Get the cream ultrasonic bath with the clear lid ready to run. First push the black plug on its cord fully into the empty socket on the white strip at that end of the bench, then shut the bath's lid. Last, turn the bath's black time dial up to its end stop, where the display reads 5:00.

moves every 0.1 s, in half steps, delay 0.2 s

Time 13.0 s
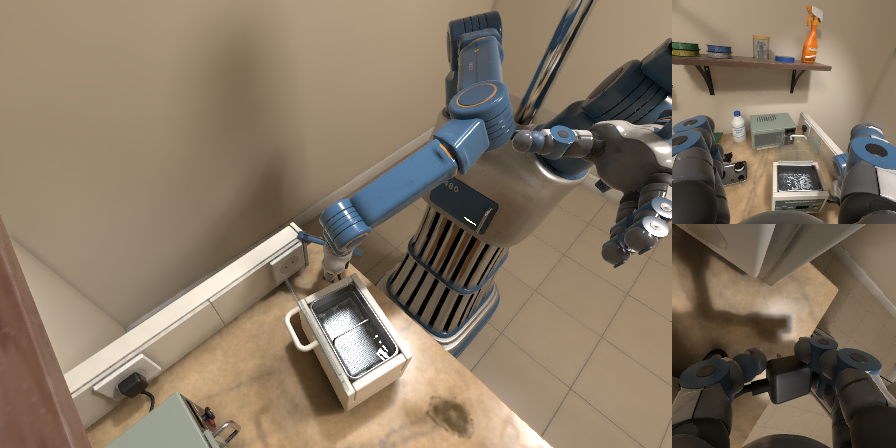C551 R497662358493595530534474591030t500473615i516518614m482533618e561582382 L559556312410507458457486589115t500572616i515429617m485429617e656506375

hold
hold
R498508499504500498500
R497514497507498498500
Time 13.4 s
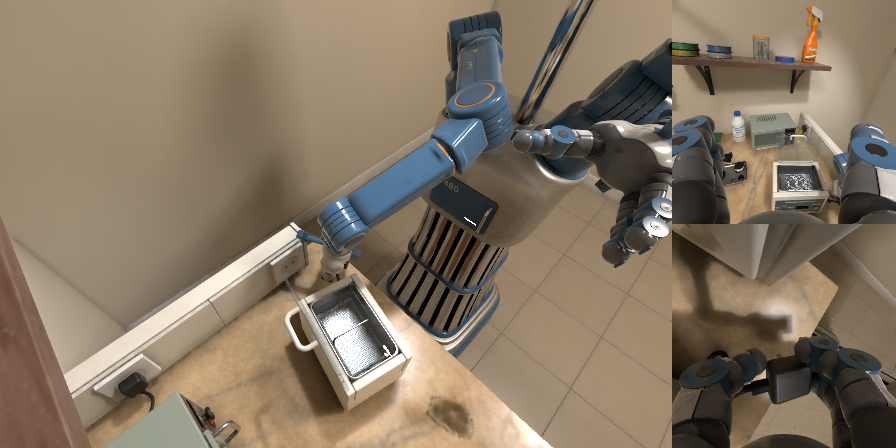C551 R497662358494595529534474591030t500473615i516518614m482533618e561582382 L559556312410507458457486589115t500572616i515429617m485429617e656506375

R497518497507498501500
R497518497506498500500
R497518497507498498500
R496516499507498498500
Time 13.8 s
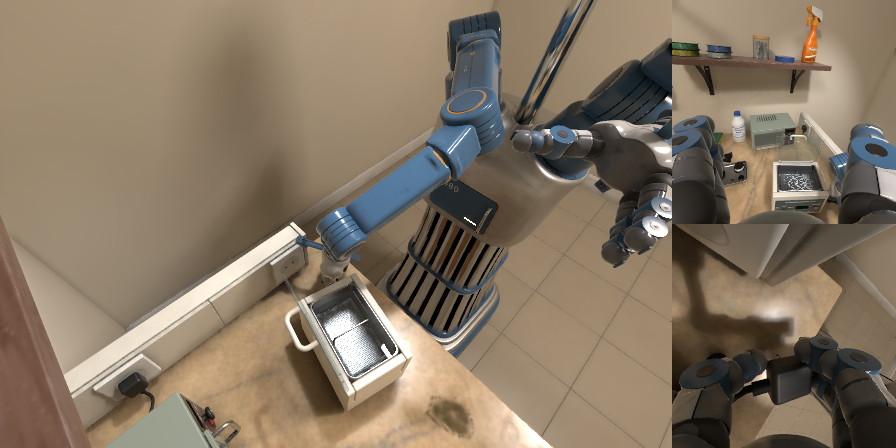C551 R497665358494594534532470590029t500474615i516518614m482534619e558587382 L559556312410507458457486589115t500572616i515429617m485429617e656506375

R496512499
hold
R500500500
hold
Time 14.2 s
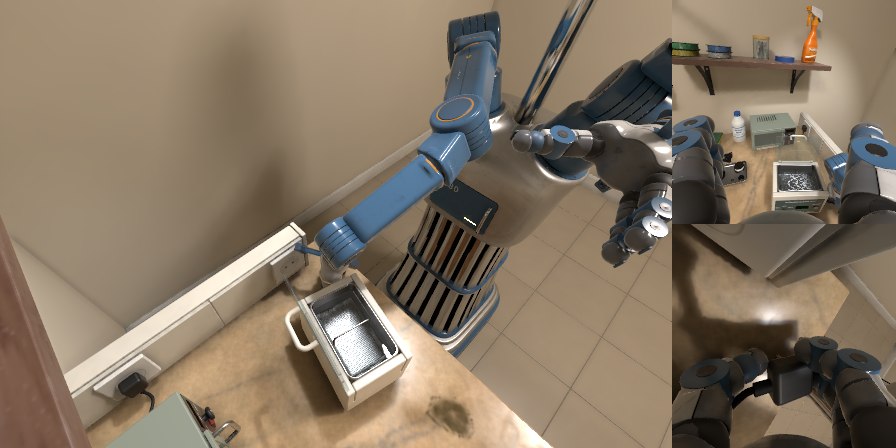C551 R496667357494593536531467589029t500474614i516518614m482534619e556590383 L559556312410507458457486589115t500572616i515429617m485429617e656506375

hold
Rt500505498m502489497
Rt500501500m500499500
Rt500499500i500501500m500501500
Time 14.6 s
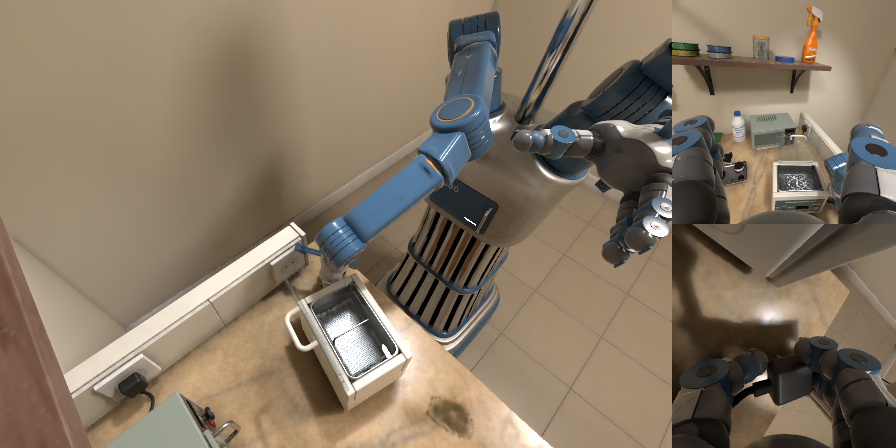C551 R496667357494593536531467589029t500474614i516518614m482535619e556590383 L559556312410507458457486589115t500572616i515429617m485429617e656506375

Rt500498500i500502500
Rt500497500i500503500m500500499
R502500501t500497500i500504500m500501499
Rt500491501i500513502m501506499
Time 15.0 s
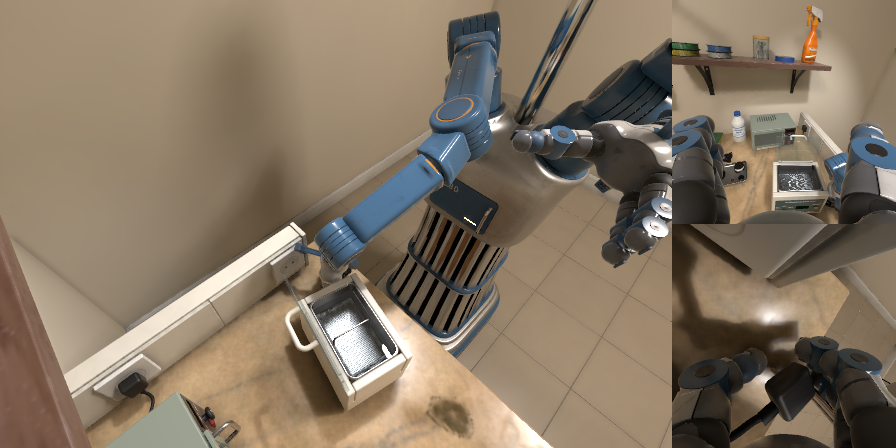C551 R496668357494593536531467589033t500473614i516519614m481537619e555590383 L559556312410507458457486589115t500572616i515429617m485429617e656506375

Rt500491501i500515503m503505498
Rt500491501i500514503
Ri500510502m504502498
Rm502499499
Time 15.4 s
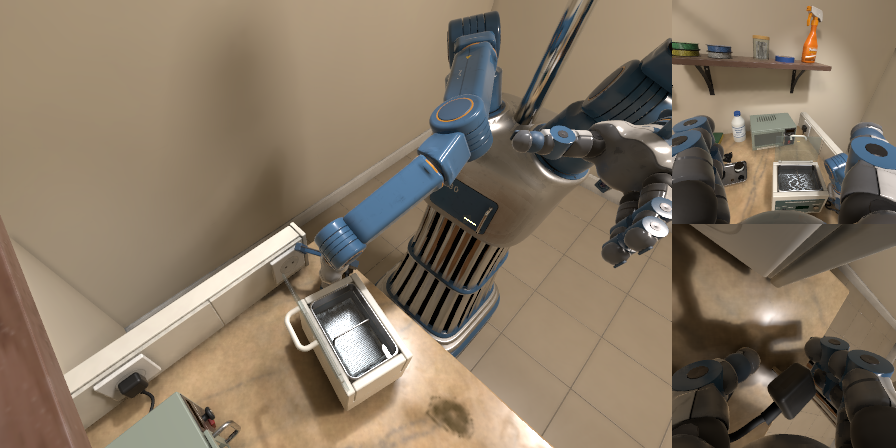C551 R496668357494593536531467589049t500465615i516531616m484542618e556590383 L559556312410507458457486589115t500572616i515429617m485429617e656506375

Rm500498500
Rt500498501i500502501m499496501
hold
Rm500496500
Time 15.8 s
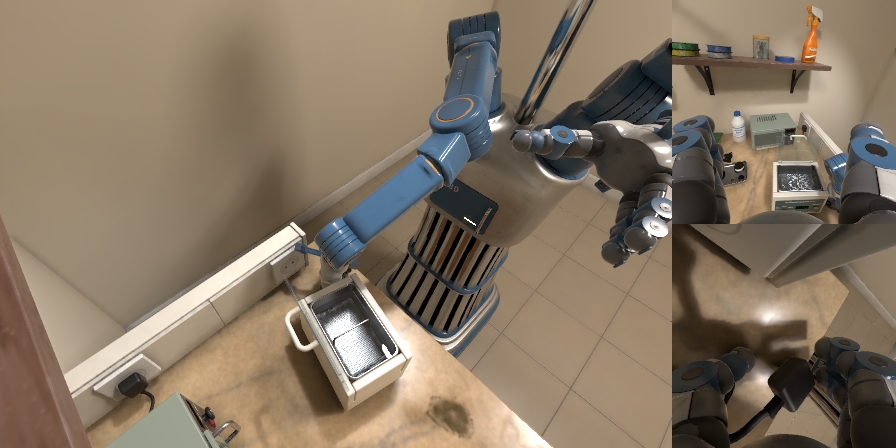C551 R496668357494593537531467589054t500462616i516536617m485541617e555590383 L559556312410507458457486589115t500572616i515429617m485429617e656506375

Rt500498500
Rm500497500
Rm500497500
R500492500500498503500
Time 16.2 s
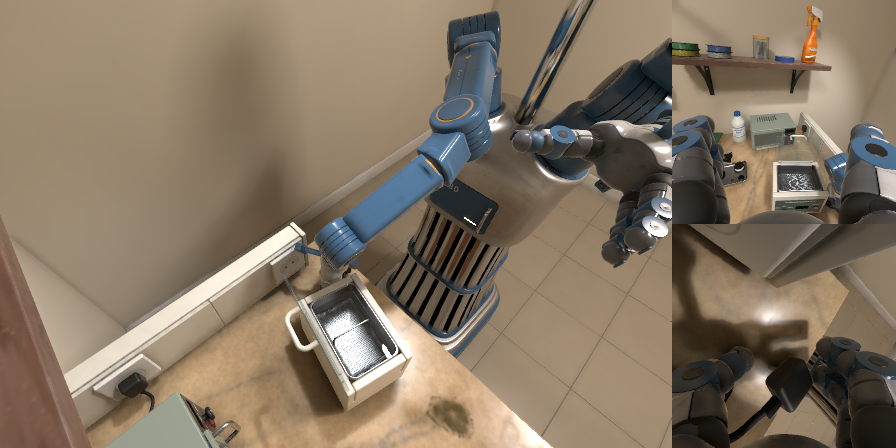C551 R496667357494593537531467589054t500461616i516537618m485538617e555590383 L559556312410507458457486589115t500572616i515429617m485429617e656506375

R503474503499492504500
R505460507496488505500m500499500e542470486
R506462508496486505500t500501500m500501500
R505470507495482506500t500501500
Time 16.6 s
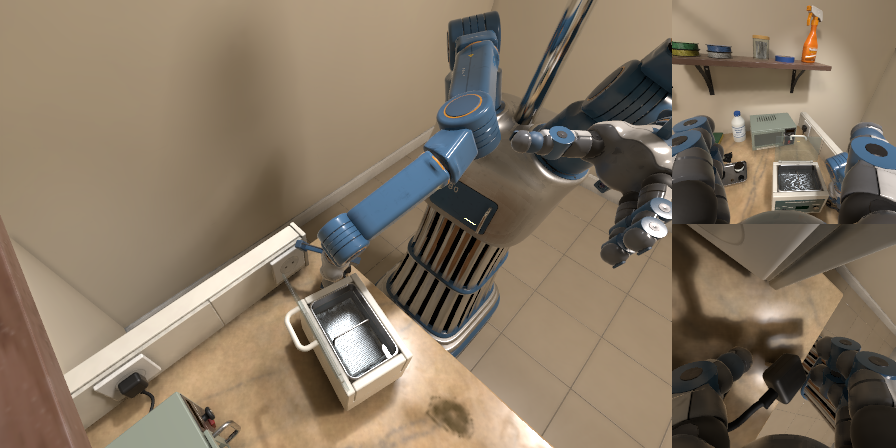C551 R496663358490593535527469591054t500460616i516537618m485536617e561586382 L559556312410507458457486589115t500572616i515429617m485429617e656506374

R503478508493478508500
R503482508492476509500
R506484508491472511500
R506486511492468512500
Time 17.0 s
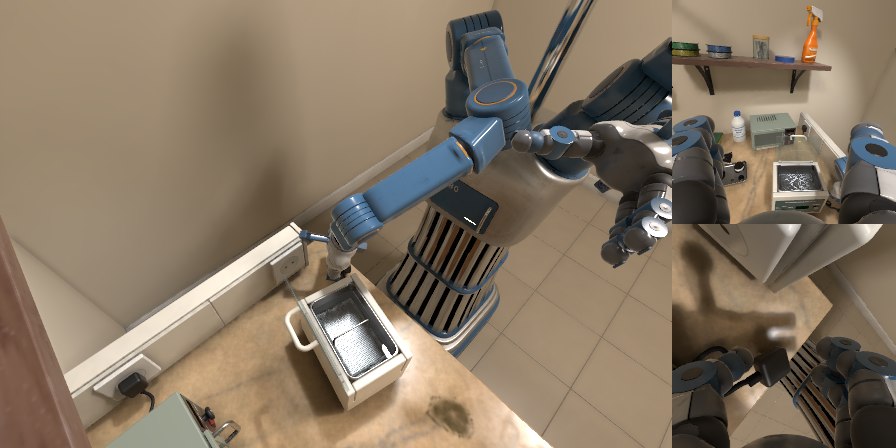C551 R497657359480594527513475596054t500461616i516537618m485537617e571579380 L559556312410507458457486589115t500572616i515429617m485429617e656506374

R506488511492466512500
R505488510491466513500
R505490510489468512500
R506492511489468512500
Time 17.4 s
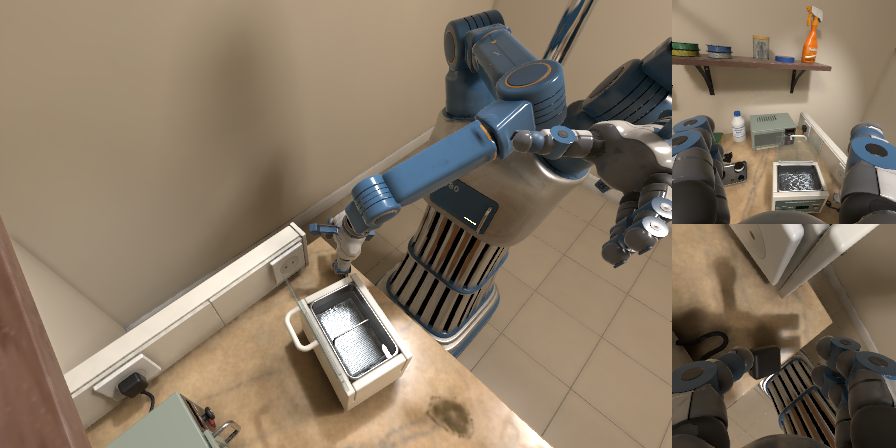C551 R498655362466593514490482598054t500461616i516537618m485537617e581570381 L559556312410507458457486589115t500572616i515429617m485429617e656506374

R505494510489466512500
R505494510491466511500
R505496510491466511500
R505500512491468511500
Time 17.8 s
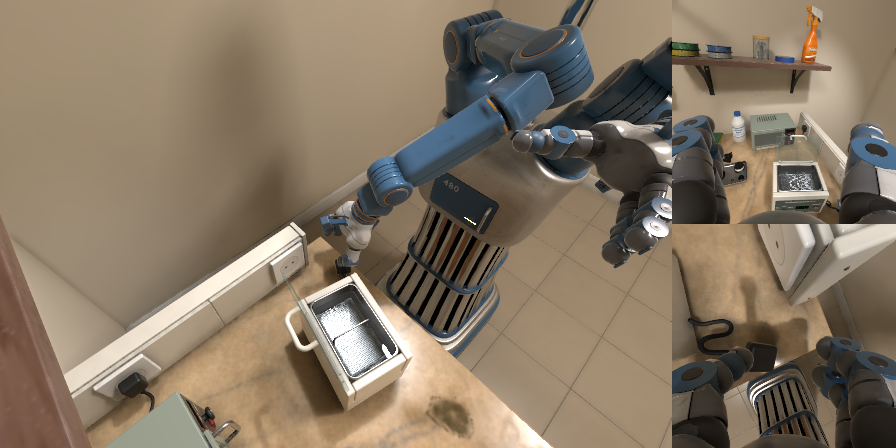C551 R500653364457590496467488594054t500461616i516537618m485537617e581557384 L559556312410507458457486589115t500572616i515429617m485429617e656506374

R504502514494472510500e347402581
R502496510494474510500e346434591
R502492504491470511500e368466584
R505494504489468512500e391488572
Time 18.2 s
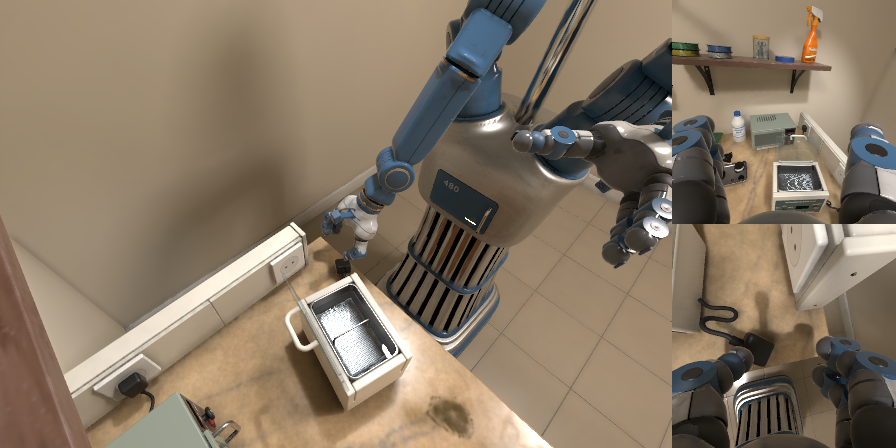C551 R500654366453587483450490586054t500461616i516537618m485537617e561540395 L559556312410507458457486589115t500572616i515429617m485429617e656506374

R506498505488466514500
R505500507488466511500
R503502508489466509500
R505504510489466512500
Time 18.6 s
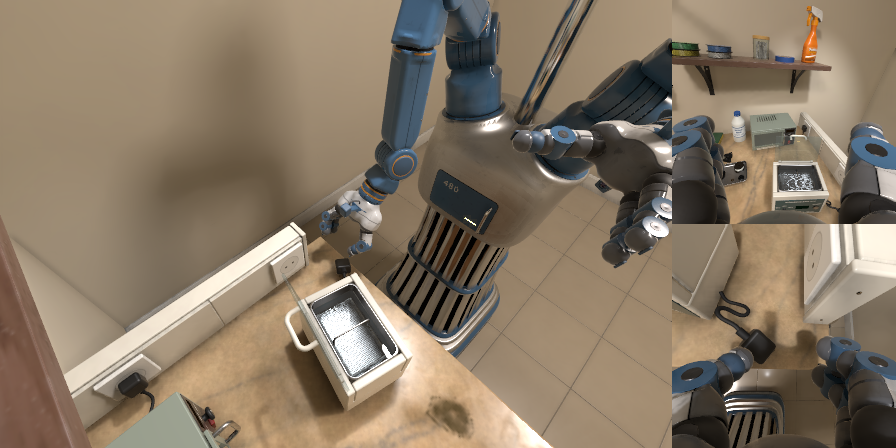C551 R501653368452579462429490570054t500461616i516537618m485537617e533537413 L559556312410507458457486589115t500572616i515429617m485429617e656506375

R506504511489466512500
R508504509488466511500
R505506510488466511500
R504508511491466511500
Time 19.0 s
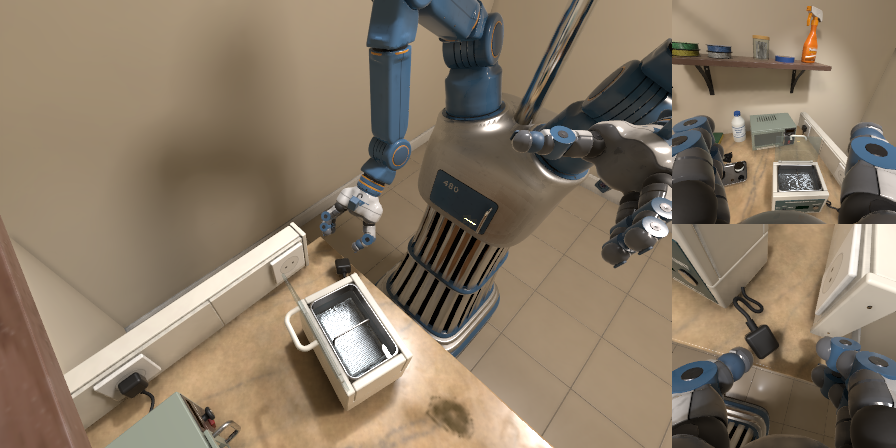C551 R502653370457571444414488550054t500461616i516537618m485538617e523540421 L559556312410507458457486589115t500572616i515429617m485429617e656506375

R505508510491466511500
R505508510489466512500
R505508510489466512500
R504510511489466512500
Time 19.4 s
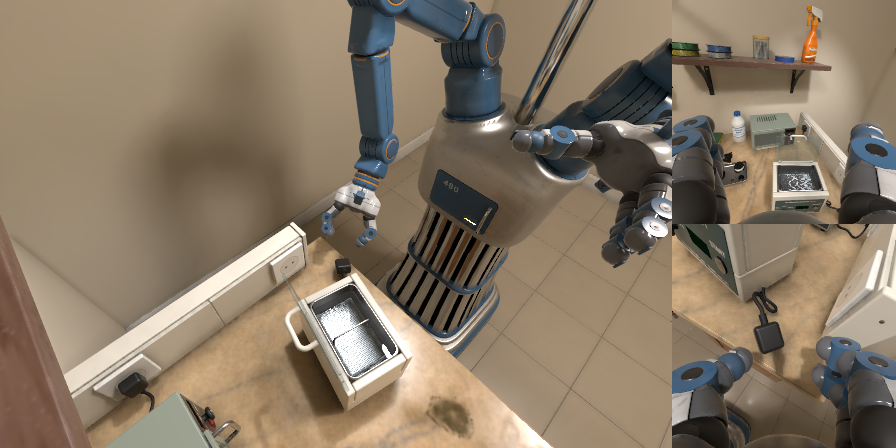C551 R503655372468563429405483528054t500461616i516537618m485538617e514546428 L559556312410507458457486589115t500572616i515429617m485429617e656506375

R502506507492478506500
hold
R503500500500498500500
hold
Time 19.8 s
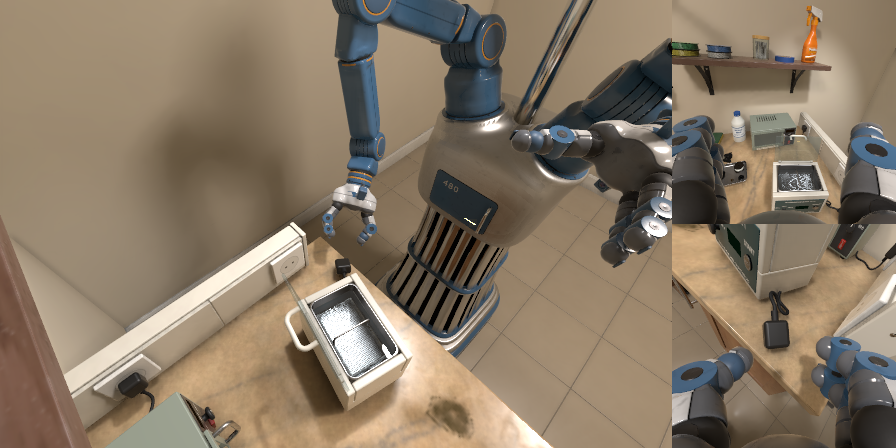C551 R503657374477557421403479513054t500461616i516537618m485538617e510550432 L559556312410507458457486589115t500572616i515429617m485429617e656506375

Rt500502500i500497499m500498500
R497504495497488500500m500499500e495510503
R494510489492474501500t500505499i500495499m500496499
R492512488489466501500t500501500i499500500m500499500
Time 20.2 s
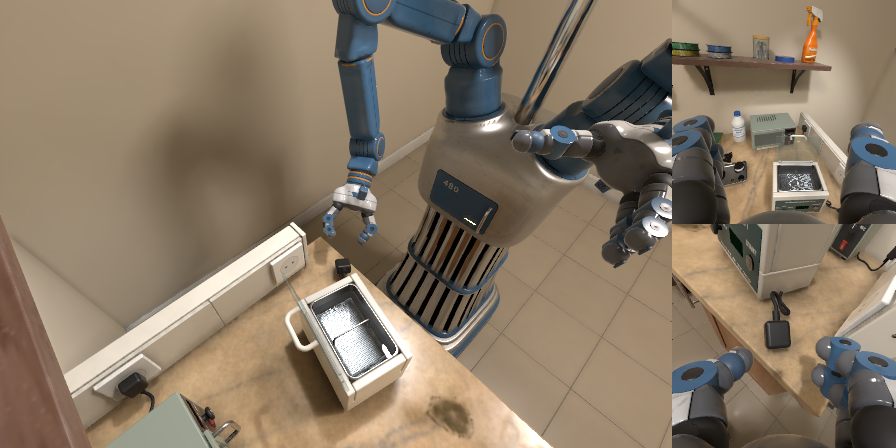C551 R504657373480557420403479509052t500462616i516536617m485537617e510551432 L559556312410507458457486589115t500572616i515429617m485429617e656506375

R492512488489466501500t500505499i500496499m500496499
R495516485492466501500t500500501i500501500m500499500
R496516480492468501500
R497516479492476501500
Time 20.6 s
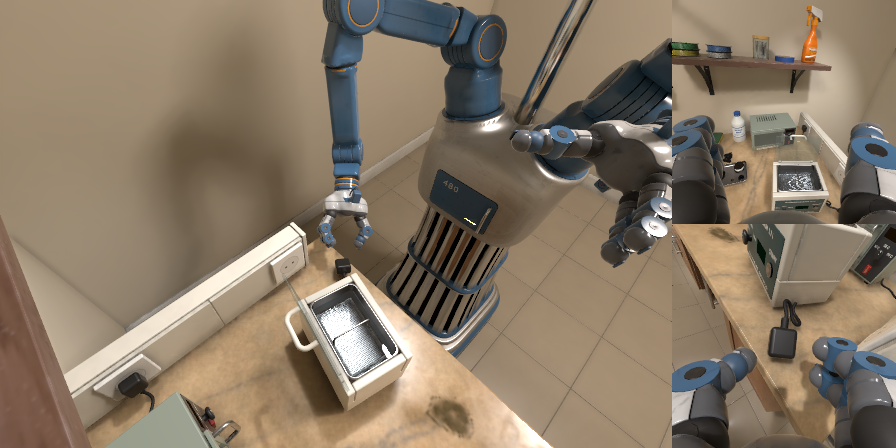C551 R502660370498551414403478489047t500465615i515533617m485535617e505556437 L559556312410507458457486589115t500572616i515429617m485429617e656506375

R497518479494486500500t500499500
R498516477
R503514476500498500500
R505514473
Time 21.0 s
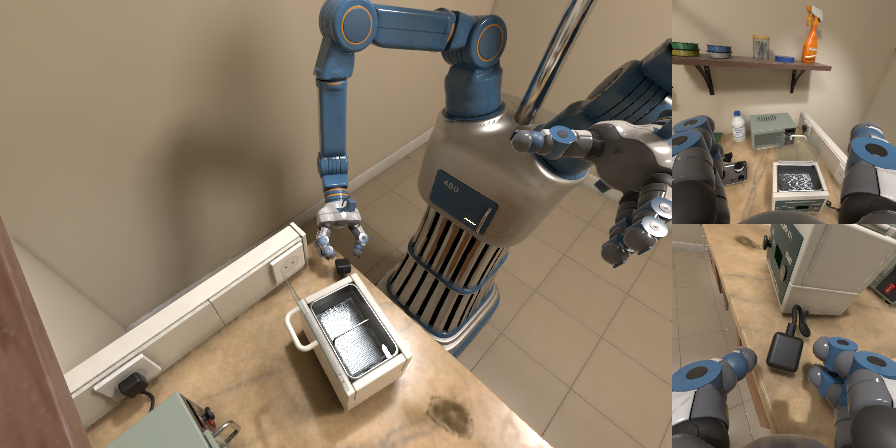C551 R501664365512547412406477475048t500464616i515534617m485534617e503565435 L559556312410507458457486589115t500572616i515429617m485429617e656506375

R505514473
R503508484
hold
hold
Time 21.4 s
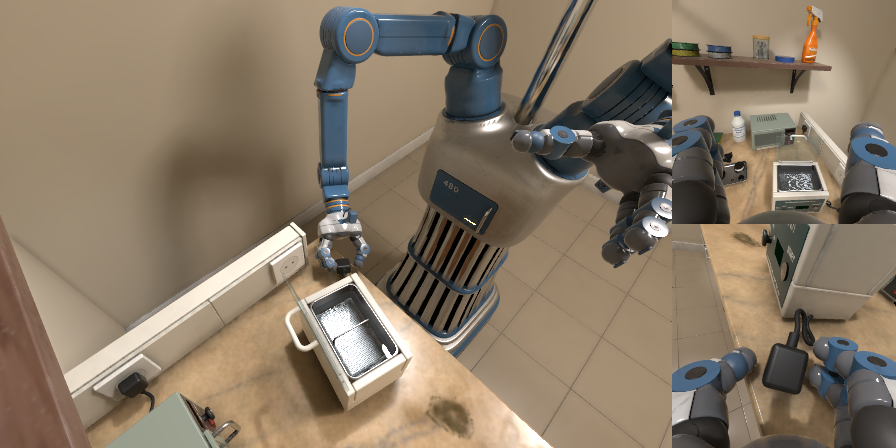C551 R502667360512547413406477474048t500464616i515535617m485534617e504569432 L559556312410507458457486589115t500572616i515429617m485429617e656506375

hold
R501500498
Rt500505500i500496501m500496501
Rt500510500i500491501m500491501
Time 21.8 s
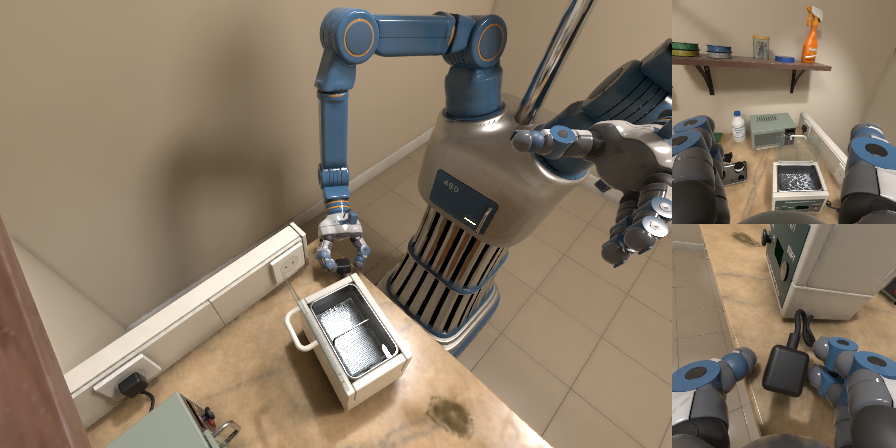C551 R502667360512547413406477475048t500464616i515535617m485534617e504569432 L559556312410507458457486589115t500572616i515429617m485429617e656506375

Rt500512500i500488500m500489500
Rm500490500
Rt500502499i500498499m500498499
Rt500502498i499498498m500499498
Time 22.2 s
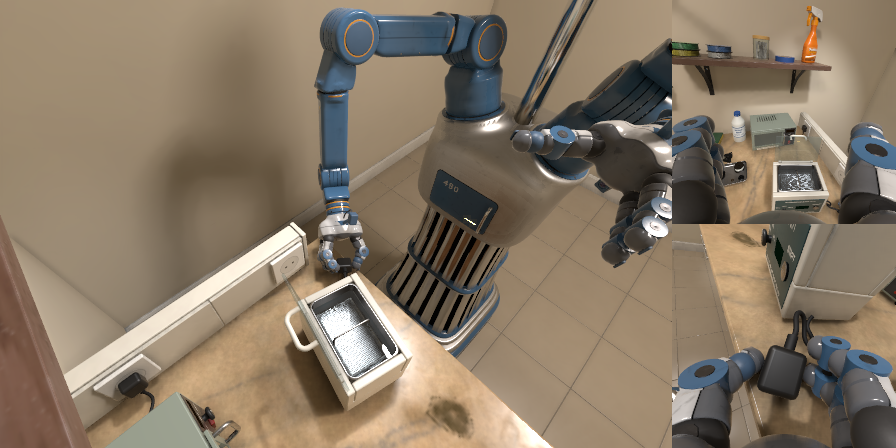C551 R502667359512547413406477475034t500472616i516528618m485527618e504569432 L559556312410507458457486589115t500572616i515429617m485429617e656506375

hold
R500498500t500506498i499495499m501495499
Rm501495499
hold
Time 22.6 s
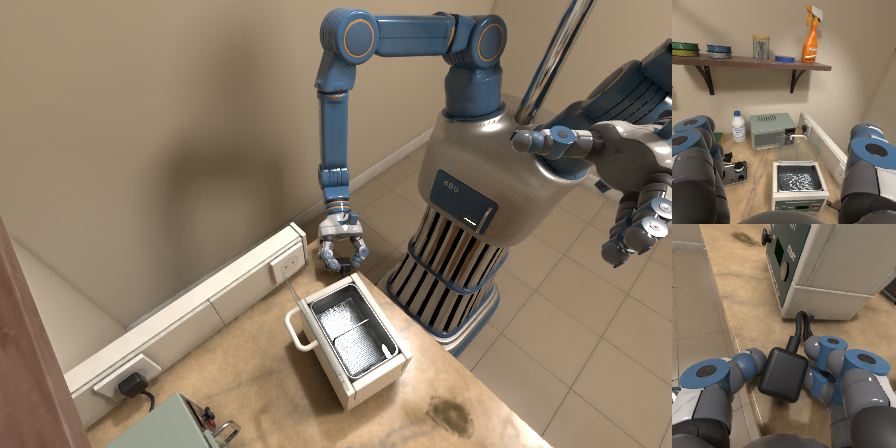C551 R502667359512547413406477474031t500473615i516526617m484527617e504569432 L559556312410507458457486589115t500572616i515429617m485429617e656506375

R500498503i499497499m501494498
R500496506m502494498
R499492510
R499488513
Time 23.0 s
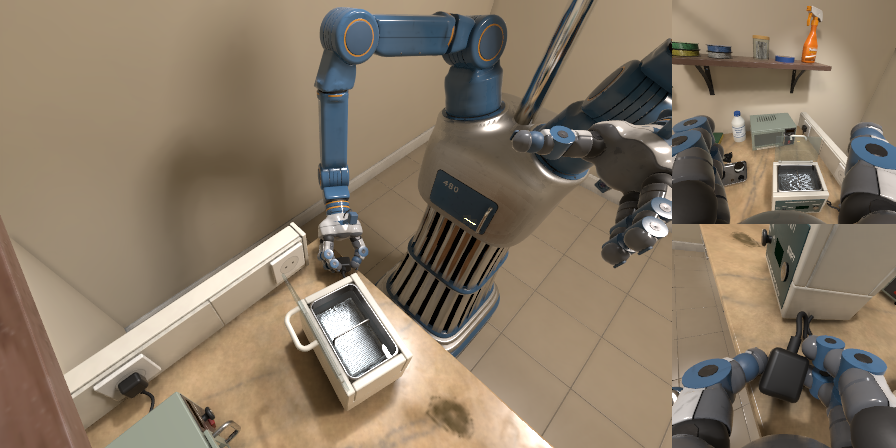C551 R502667360512547413406477474029t500474615i516524617m484526617e504568432 L559556312410507458457486589115t500572616i515429617m485429617e656506375

R499484513
R498474509
R496462502500502500500
R495450490502508501500t500505498i498498499m504493498e515454498
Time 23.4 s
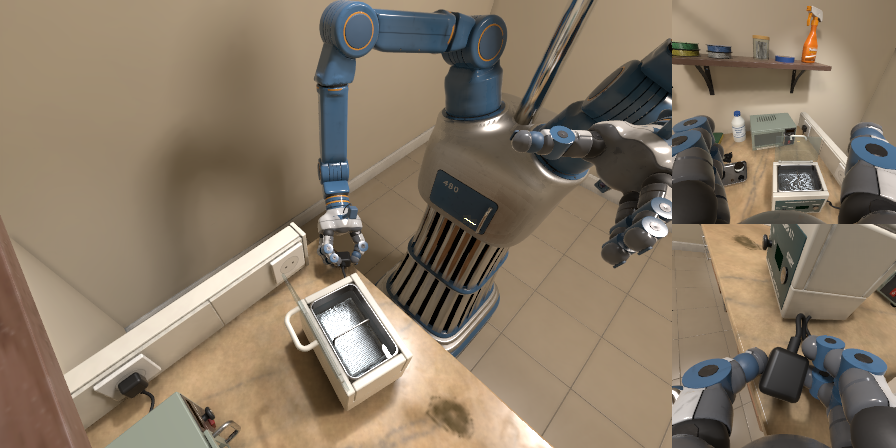C551 R502663362512547413406477475028t500474615i516524617m483526617e504564434 L559556312410507458457486589115t500572616i515429617m485429617e656506375

R493442478503512500500i500497499
R490440472504514498500t500505498
R486442467504516501500i501497499m503492497
R485448463504520501500t500506498
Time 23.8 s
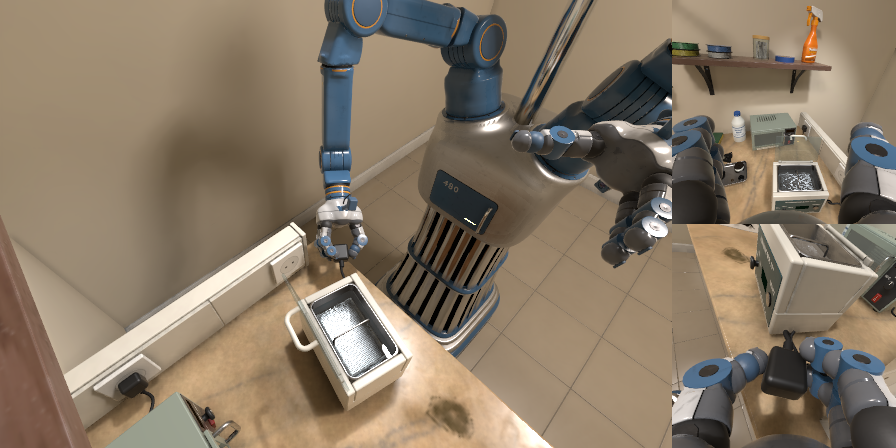C551 R500653359506549413405478480027t500475615i515522616m485527618e507556434 L559556312410507458457486589115t500572616i515429617m485429617e656507375

R486460467504518501500
R495478482
R498492496500502500500
hold
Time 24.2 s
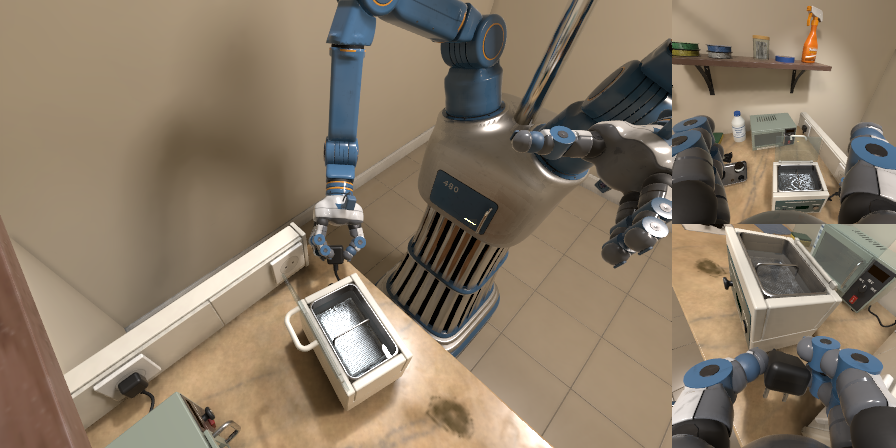C551 R498643351495552415403478492025t500475615i516520615m484527618e512547432 L559556311410507458457486589115t500572616i515429617m485429617e656507375

hold
R495500496510492506500
R488502492521482513500t500509496i500496499m504487495
R485502492527478515500t500514493i500492496m503483492
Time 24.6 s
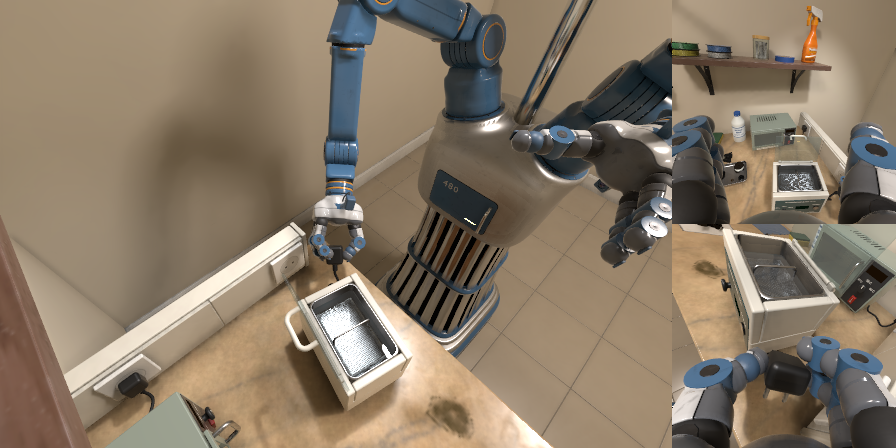C551 R497643351497554416403477489025t500475615i516520615m484527618e512546431 L559556312410507458457486589115t500572616i515429617m485429617e656507375

R484502494527478515500e512490486
R483500493527478515500t500514493m504482491e521490473
R484500491527480515500e531490455
R484502491527480515500t500512494m506481491
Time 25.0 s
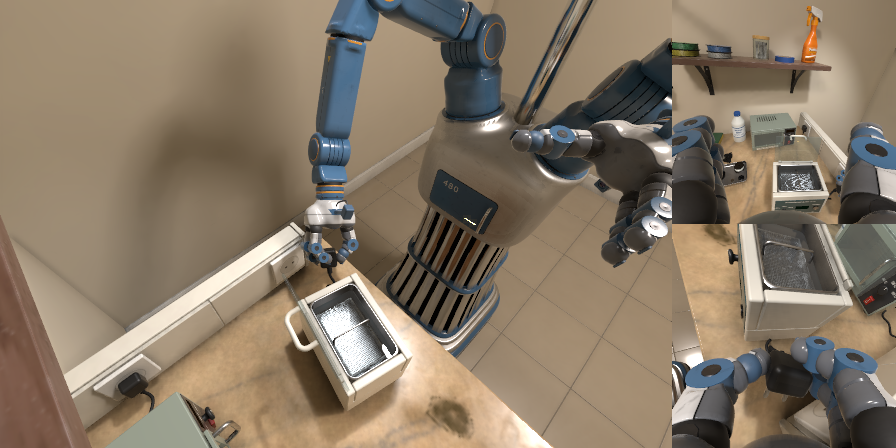C551 R494644349502568427409471470020t500478614i516514613m482527618e514545430 L559556312410507458457486589115t500572616i515429617m485429617e656506375

R485500490527478515500i500499500
R487502491527478515500
R485504492527480515500
R484508491527480515500m507480490
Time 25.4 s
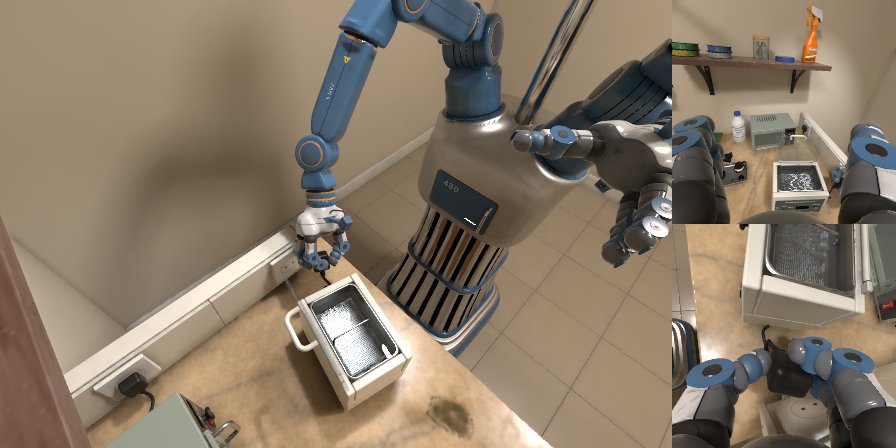C551 R490644347505581442420469449019t500478614i516512612m482528618e523543418 L559556312410507458457486589115t500572616i515429617m485429617e656507375

R484514491527478515500
R485520490525478517500
R485526490525480517500
R485528492527480515500
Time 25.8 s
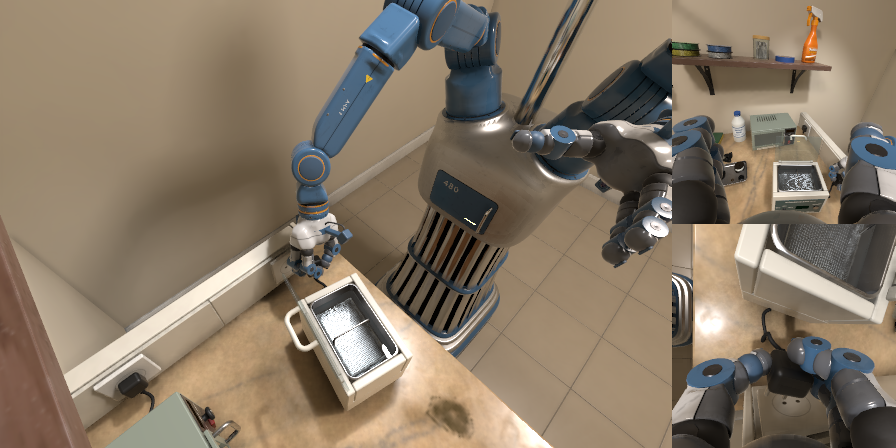C551 R487647344503593462435473429019t500479614i516512612m483528618e533550403 L559556312410507458457486589115t500572616i515429617m485429617e656507375

R484532494527480515500t499510495m507479489e528558456
R483534498522480514500e524562460
R486534501519484511500e519558469
R490524502510492506500
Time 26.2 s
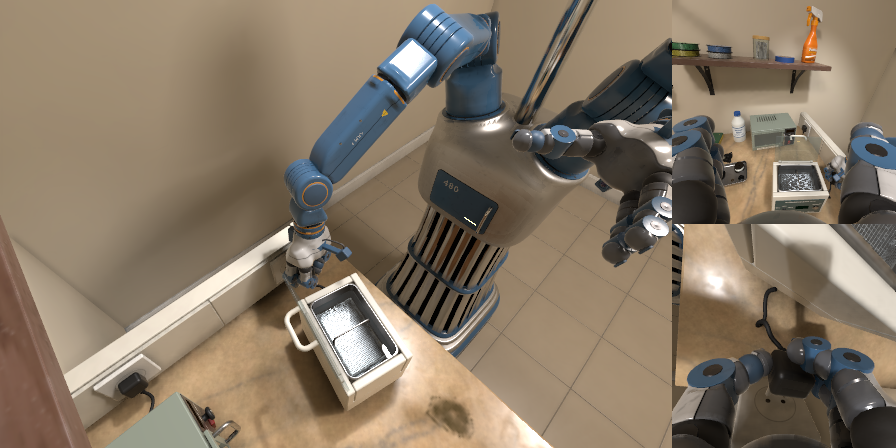C551 R483652343497598479448480417018t500479614i516512612m483529618e538558396 L559556312410507458457486589115t500572616i515429617m485429617e656506375

R497512500503496503500t499509496m507478489
hold
hold
R499506507499500502500
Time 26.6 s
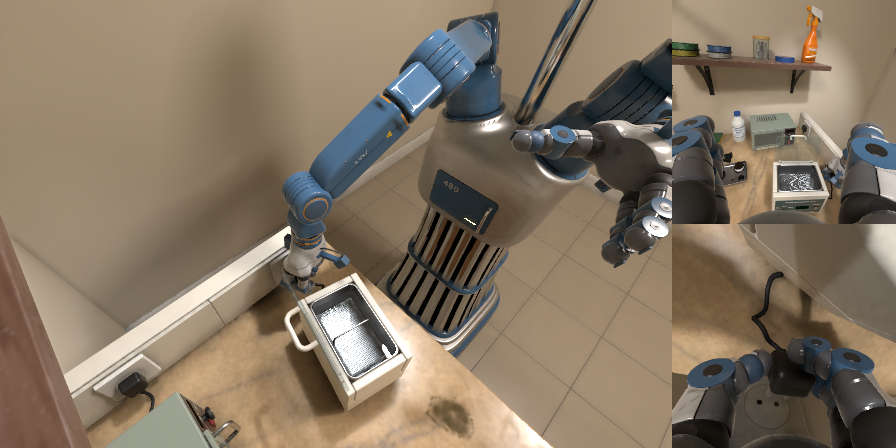C551 R481655343494599485454484413018t500479614i516512612m483529618e540566392 L559556312410507458457486589115t500572616i515429617m485429617e656507375

R495508514497498503500
R494510516499498504500
R494510513499498504500
R496506507
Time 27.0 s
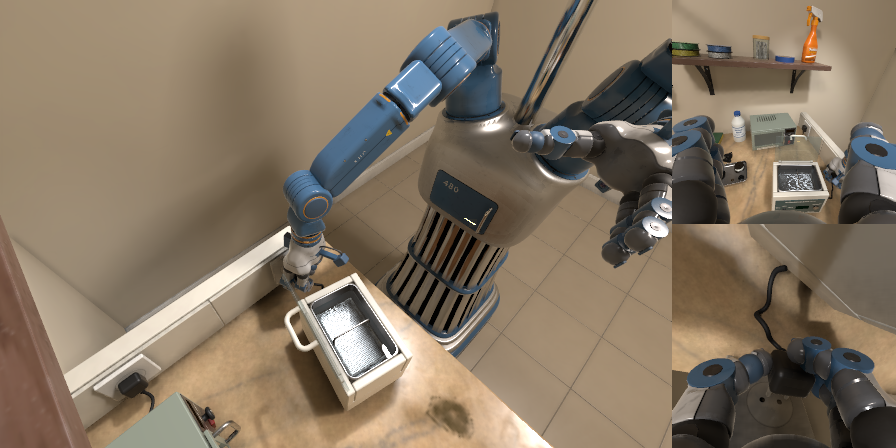C551 R480656345491598485455483412019t500479614i516512612m484529619e540565392 L559556312410507458457486589115t500572616i515429617m485429617e656507375

Rt499509496m507478488
hold
hold
R499502502
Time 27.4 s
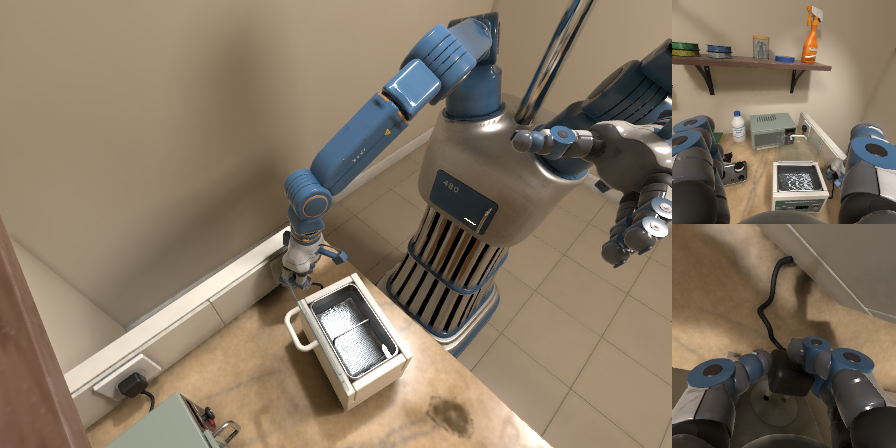C551 R480657346491598484456482412019t500479614i516512612m485528618e540565392 L559556312410507458457486589115t500572616i515429617m485429617e656507375

R496502505
R495502506
R495500506
R496498505
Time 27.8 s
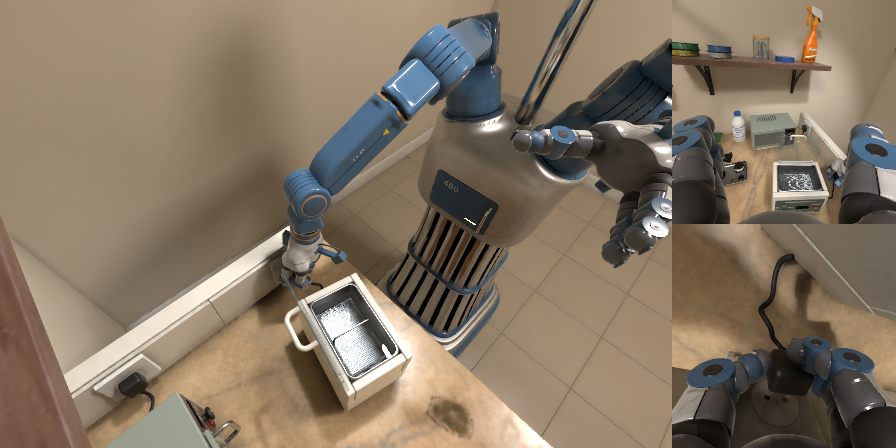C551 R479657347491598484456482412019t500478615i516512612m485528618e539565393 L559556312410507458457486589115t500572616i515429617m485429617e656507375

R493498505499502502500
R492500506499504502500
R489498506500506500500
R488498508502508501500
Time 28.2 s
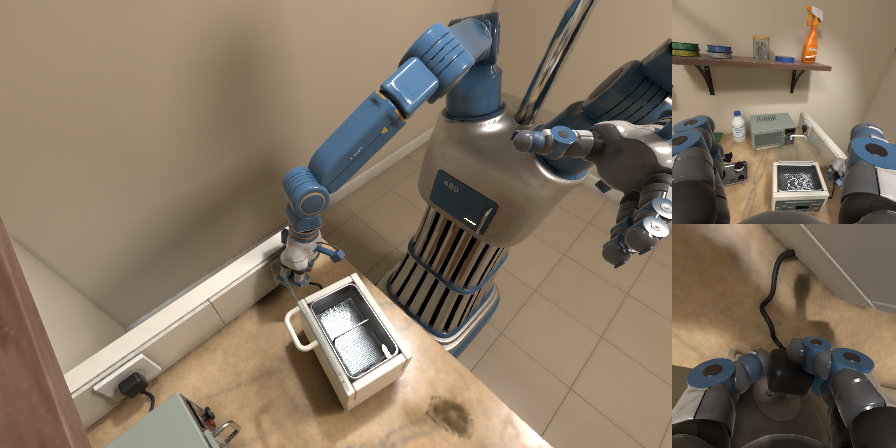C551 R478657347491598484454481413019t500478615i516512612m486528618e539564393 L559556312410507458457486589115t500572616i515429617m485429617e656507375

R486500509500508503500
R485500511500506503500t499510496m502477488
R483500514500506503500
R481500513
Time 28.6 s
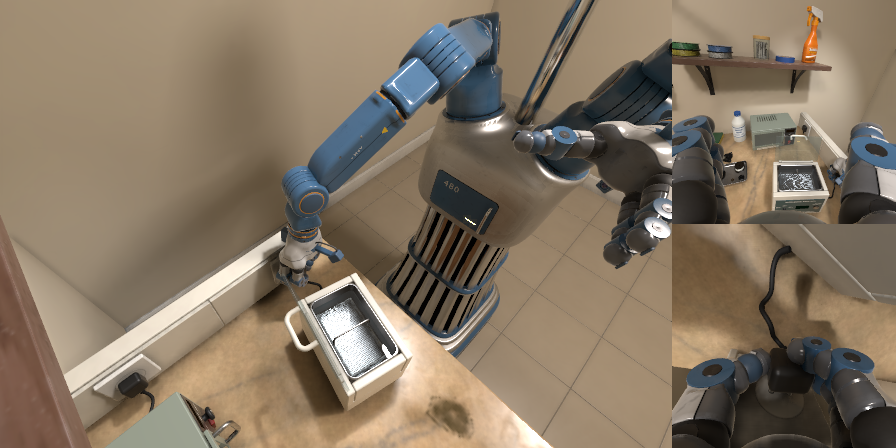C551 R478657348490598485450482415020t500478615i516512612m489529618e539565393 L559556311410507458457486589115t500572616i515429617m485429617e656507375

R499500502500500500500m499476488
R497500500499498502500
hold
R496500502500500503500
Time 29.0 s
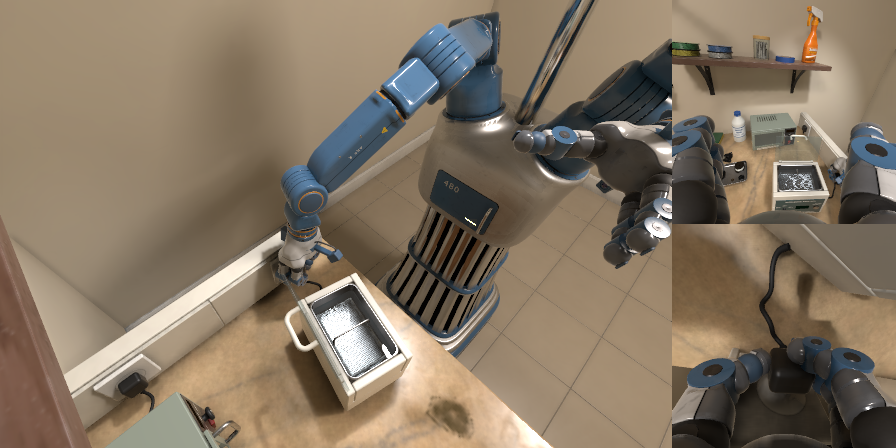C551 R478656348491598485449482416020t500478615i516512612m488529618e539565393 L559556312410507458457486589115t500572616i515429617m485429617e656507375

hold
hold
R494502500t500509496m499476487
R492502503500502503500
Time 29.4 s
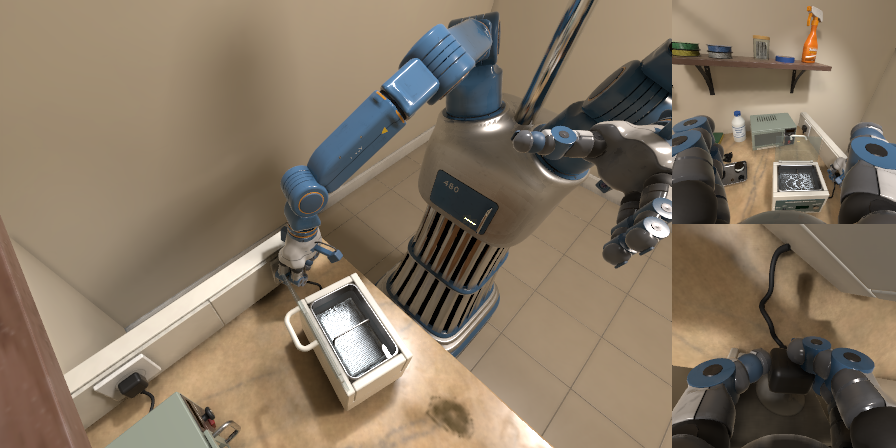C551 R478656348490598485450482416020t500478615i516512612m488529618e539565393 L559556312410507458457486589115t500572616i515429617m485429617e656507375

R489502506502504504500
R485502508502506504500
R482502511502506504500
R480502514502506504500
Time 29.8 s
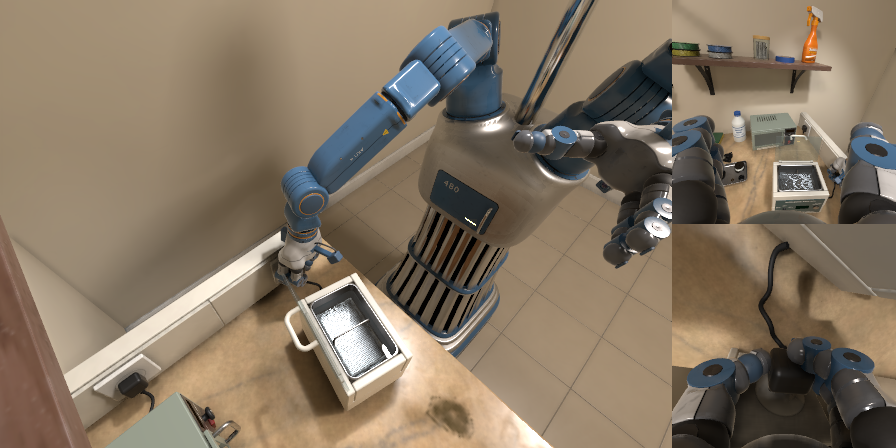C551 R478657348490598486448483416020t500478615i516512612m487529618e540565392 L559556311410507458457486589115t500572616i515429617m485429617e656507375

R478502516502506504500
hold
hold
hold
